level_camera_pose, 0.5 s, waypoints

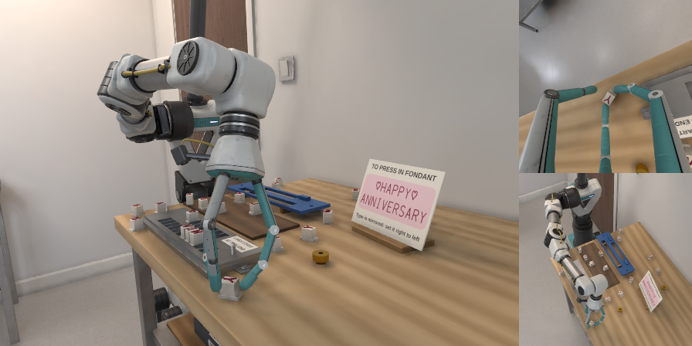R -58 239 468, -12 94 -32, 34 34 88, 39, tips 0 -26 200, 23 13 200, -22 13 200. Camera 268, -1 19 98, 100 4 0
R486560367488594468534534588039t500500500i500500500m500500500

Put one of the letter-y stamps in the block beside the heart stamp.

R486560367488594468534534588004t500517496i480488494m519488494
